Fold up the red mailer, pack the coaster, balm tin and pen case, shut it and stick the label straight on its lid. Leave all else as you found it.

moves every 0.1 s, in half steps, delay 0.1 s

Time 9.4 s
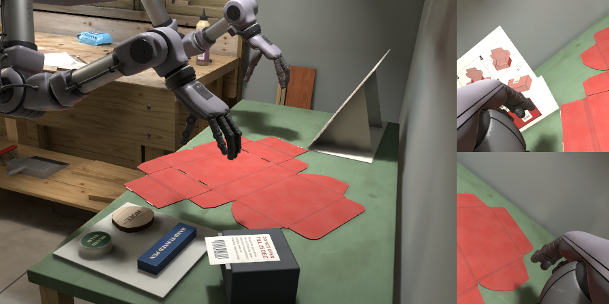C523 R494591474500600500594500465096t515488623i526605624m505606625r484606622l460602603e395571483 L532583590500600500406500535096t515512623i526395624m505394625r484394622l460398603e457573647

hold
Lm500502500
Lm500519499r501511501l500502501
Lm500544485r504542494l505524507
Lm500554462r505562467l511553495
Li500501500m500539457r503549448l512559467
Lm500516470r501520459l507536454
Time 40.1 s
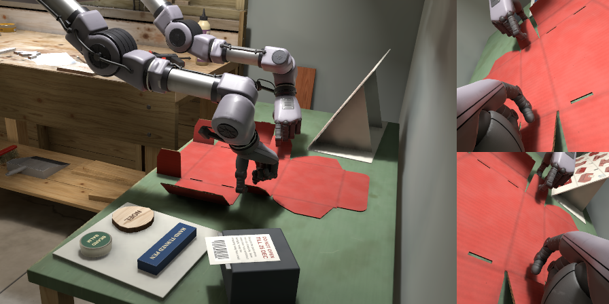C523 R519622489504600493559503580028t515517608i524576610m505544574r489540566l473538559e436552505 L544621562507600504502496600027t515483609i523425610m505457574r489460566l473462560e468556602

R509468527520500493500t501501500 L491470473480500507500t500499499
R510470532527500491500 L490472468475500510500
R512476534529500491500 L489476464470500511500
R512482539534500490500 L487482463468500510500
R514486539534500488500 L488488461466498510500
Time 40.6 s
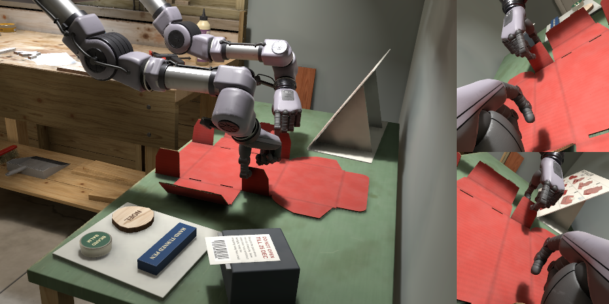C523 R522614498511598514559482579028t516517608i524576610m505544574r489540566l473538559e435552503 L541614552500598482502518598027t515483608i523425610m505457574r489460566l473462560e468557605

R511494536531502484500 L485496463465498507500
R508502533528504481500t500502500i500498500 L487502470467498501500t500499500i500502500
R504514530521508475500i500495500 L486514474469494492500t500499501i499505500
R503522528512510470500i500494500 L486522476472490482500i499506500
R498534522504512470500i500495500 L484532481477488479500
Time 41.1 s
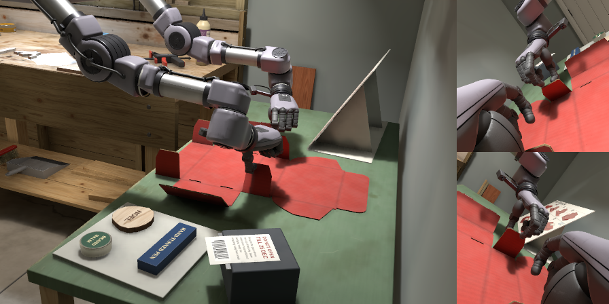C523 R526614508529589536555454569025t516518608i523572610m505544574r489540566l473538559e431557503 L538614543501589454499546589025t515482608i523428610m505457574r489460566l473462560e465561608

R499540518501512473500i500495500 L489540487482488481500i499505500
R501544513501508482500i500495500 L493544488490492485500i499505500
R504542509501504490500t500501500i500499500 L496542491494496492500t500499500i500502500
R503526503t500508499i499495498m500500499r500500499l500500499 L499526496t501492499i500505498m500500499r500500499l500500499
R499510502t499505500i500503500m500500499r500500501l500499500 L500506500t500495500i500497500m500500501r500500499l500500499
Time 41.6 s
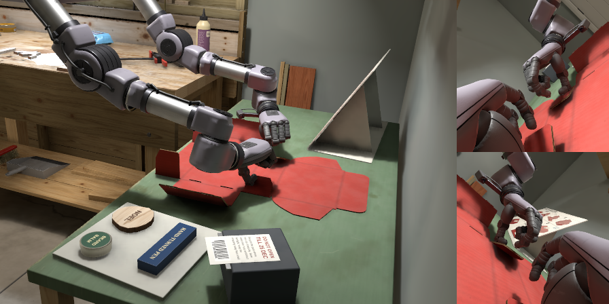C523 R527623511546582534551444565019t516521608i523566610m505544574r489540566l473538559e430558503 L536623539516582444499556583019t515480608i523435609m505457574r489460566l473462560e463562609

R493488502498498501500m500500501r500500501 L497484503504500499500t500495500m500500501r500501500l500500501
R494464498496498501500t500501501m500500501l500500501 L500460506507500498500r500500501l500500501
R493454481491500502500t501501500 L509454521509500496500
R489460464486500505500t501498500i500502500r500500499 L515460535514500495500t500502500i500498500
R486470453482500506500t500494501i500505500 L518468548516500494500t500506500i500494500
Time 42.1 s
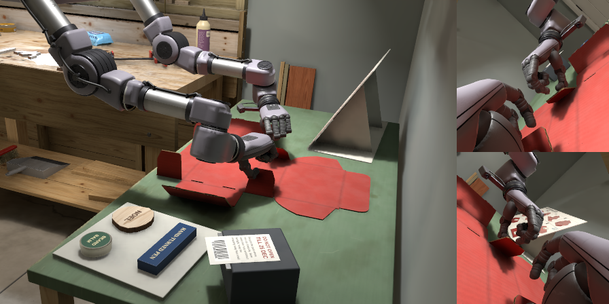C523 R526616508544585529552449569016t515525608i523569610m505544575r489540567l473537560e423564506 L537616542518585450501551586015t515474608i523432609m505457575r489460566l473462560e457567610

R483470446480500505500t500492500i501506500 L519470555519500491500t500508501i501493500
R480462445477502502500 L516464558522498487500
R477456446473502499500 L512456555521498485500t500503500
R484470467482502497500i500501500 L507470535513498489500
L503488511
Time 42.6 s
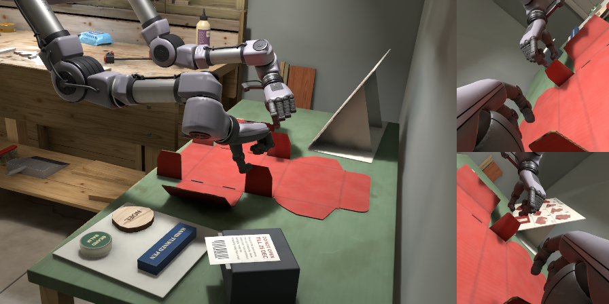C523 R521607494543590510554466577027t515517608i523575610m505543575r489540566l473537560e417568504 L542607557528590466504535594027t515482609i524425610m505457575r489460567l473462560e454570616

hold
R500500500
hold
hold
L500500500t500501501i500499502
Lt500505507i500493509m500499511
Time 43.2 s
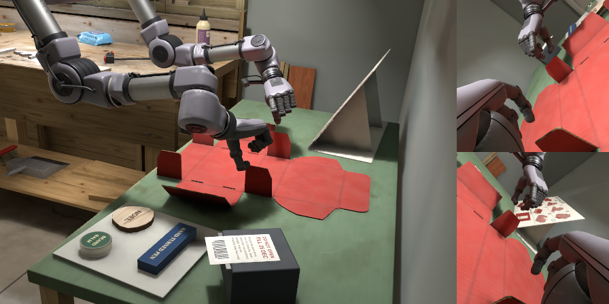C523 R520606493543590509554466577027t515517608i524575610m505544575r489540566l473537560e417568504 L542606557528590466504534594027t515482609i524424610m505457575r489460567l473462560e454570615

Lt500514514i501482515m500485535
Lt500524513i502477512m500463546
Lt500523506i502482505m500443535
Lm500455515
Li500496499m500473502
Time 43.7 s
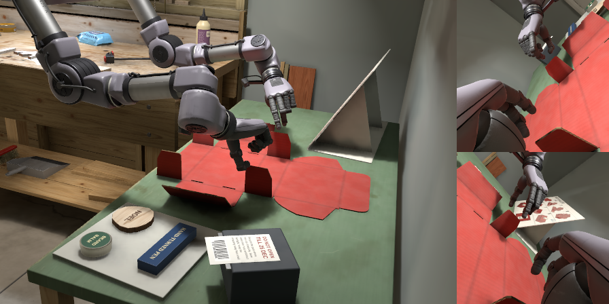C523 R520606493543590509554466577027t515517608i524575610m505544575r489540566l473537560e417568504 L542606558528590466504534594090t515508624i526397625m505410626r489460567l473462560e454570615

Lt500502500m500490499
Lt500501500
hold
Rt500500502i500501503m500500501
Rt500495508i500508510m500501513
Rt500485515i501519515m500512534
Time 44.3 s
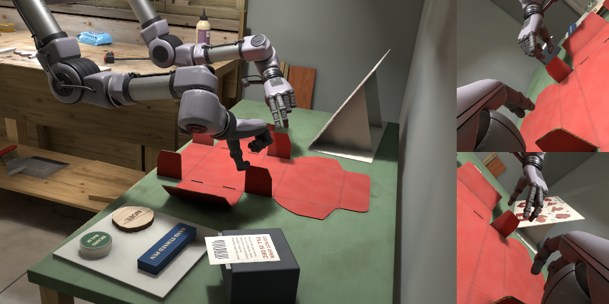C523 R520606493543590509554466577028t515517609i524576611m505543575r489540566l473537560e417568504 L542606558528590466504534594096t515512623i526395624m505394625r489460567l473462560e454570615

Rt500475512i502525510m500542545
Rt500478506i502519503m500554534
Rm500547514
Rt500495499m500526502
hold
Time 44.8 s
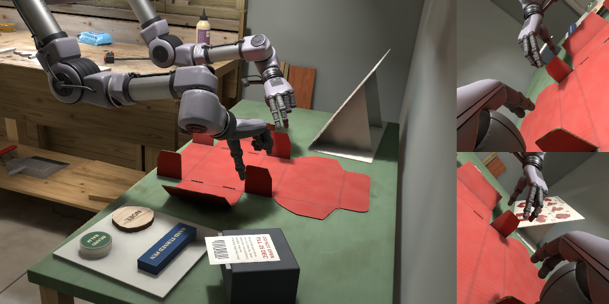C523 R520606493543590509554466577096t515490624i526605624m505596626r489540566l473537560e417568504 L542606558528590466504534594096t515512623i526395624m505394625r489460567l473462560e454570615

hold
hold
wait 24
R496494501494486507500t500507501i499493501m500497500 L471488507503510490500t500493501i499505501m500503500
R491488502489472511500t500511501i499490501m500493500 L440478515503518482500t500489501i499509501m500507500
R489484503486468513500t500513501i499489501m500490500 L425474517504522478500t500487501i499510500m500510500
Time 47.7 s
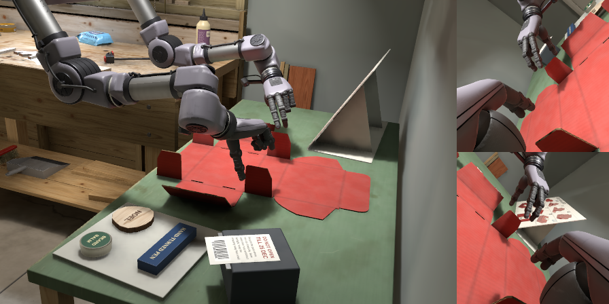C523 R520606493540591509549470582095t515492624i525600625m505605625r489540566l473537560e420565503 L538604559531589466510532594096t515508624i526398625m505395625r489460567l473462560e449573617

R486488505486470513500t500511500i499490500m500490500 L429474518504522478500t500489500i499510500m500510500
R491486504486470513500t500511500i499490500m500490500 L424478519502522478500t500489500i499510500m500510500
R493488502491474512500t500511500i499490500m500490500 L421486518502520478500t500489500i499510500m500510500
R496494501495484511500t500511500i499490500m500489500 L410502519500516475500t500489500i499510500m500511500
R498500499497492510500t500511500i499489500m500489500 L404516520498510475500t500489500i499510500m500511500
